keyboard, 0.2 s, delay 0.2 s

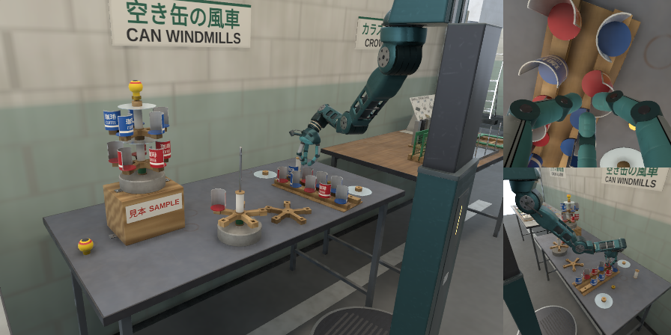R 265 518 1634, -10 99 -3, 84 10 53, 14, tips 0 -16 152, 14 8 153, -13 8 153. Base. Camera 643, 1 32 95, 100 -2 0

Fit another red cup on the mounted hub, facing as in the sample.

> d5 f3 w1 e1 l1
